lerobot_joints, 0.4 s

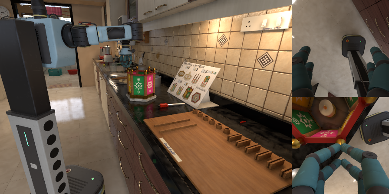R joints 100 56 -99 98 -85 89 62, 493 -269 248, 0 -1 -100, -94 35 -1, 0, tips 19 -6 130, 19 7 130, -19 7 131, -19 -5 131. L joints 127 67 -105 121 112 -99 144, 377 251 360, 0 0 -100, 0 -100 0, 112, tips 19 66 131, 19 -66 131, -19 -66 131, -19 66 131. Torso joints 789. Base. Camera -631 -812 415, 90 30 -32, 32 -95 1
{"right_j1.pos": 99.7, "right_j2.pos": 56.2, "right_j3.pos": -98.5, "right_j4.pos": 98.2, "right_j5.pos": -85.2, "right_j6.pos": 88.9, "right_j7.pos": 61.8, "right_grip.pos": 0, "right_thumb_x.pos": 18.6, "right_thumb_y.pos": -6.1, "right_thumb_z.pos": 130.5, "right_index_x.pos": 18.6, "right_index_y.pos": 7.4, "right_index_z.pos": 130.5, "right_middle_x.pos": -18.6, "right_middle_y.pos": 7.5, "right_middle_z.pos": 131.0, "right_ring_x.pos": -18.6, "right_ring_y.pos": -5.3, "right_ring_z.pos": 131.2, "left_j1.pos": 127.1, "left_j2.pos": 67.0, "left_j3.pos": -104.8, "left_j4.pos": 121.3, "left_j5.pos": 112.4, "left_j6.pos": -99.2, "left_j7.pos": 144.4, "left_grip.pos": 100, "left_thumb_x.pos": 18.6, "left_thumb_y.pos": 66.1, "left_thumb_z.pos": 131.0, "left_index_x.pos": 18.6, "left_index_y.pos": -66.1, "left_index_z.pos": 131.0, "left_middle_x.pos": -18.6, "left_middle_y.pos": -66.1, "left_middle_z.pos": 131.0, "left_ring_x.pos": -18.6, "left_ring_y.pos": 66.1, "left_ring_z.pos": 131.0, "t1.pos": 788.6, "forward.pos": 0.0, "left.pos": 0.0, "turn_left.pos": 0.0}

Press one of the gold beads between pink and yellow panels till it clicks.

{"right_j1.pos": 97.9, "right_j2.pos": 55.7, "right_j3.pos": -99.2, "right_j4.pos": 96.7, "right_j5.pos": -86.0, "right_j6.pos": 87.0, "right_j7.pos": 60.8, "right_grip.pos": 0, "right_thumb_x.pos": 18.6, "right_thumb_y.pos": -0.5, "right_thumb_z.pos": 128.4, "right_index_x.pos": 18.6, "right_index_y.pos": -1.4, "right_index_z.pos": 127.0, "right_middle_x.pos": -18.6, "right_middle_y.pos": -0.6, "right_middle_z.pos": 127.1, "right_ring_x.pos": -18.6, "right_ring_y.pos": 4.9, "right_ring_z.pos": 127.1, "left_j1.pos": 126.8, "left_j2.pos": 66.0, "left_j3.pos": -104.9, "left_j4.pos": 120.3, "left_j5.pos": 112.3, "left_j6.pos": -99.0, "left_j7.pos": 144.2, "left_grip.pos": 100, "left_thumb_x.pos": 18.6, "left_thumb_y.pos": 66.1, "left_thumb_z.pos": 131.0, "left_index_x.pos": 18.6, "left_index_y.pos": -66.1, "left_index_z.pos": 131.0, "left_middle_x.pos": -18.6, "left_middle_y.pos": -66.1, "left_middle_z.pos": 131.0, "left_ring_x.pos": -18.6, "left_ring_y.pos": 66.1, "left_ring_z.pos": 131.0, "t1.pos": 787.6, "forward.pos": 0.0, "left.pos": 0.0, "turn_left.pos": 0.0}
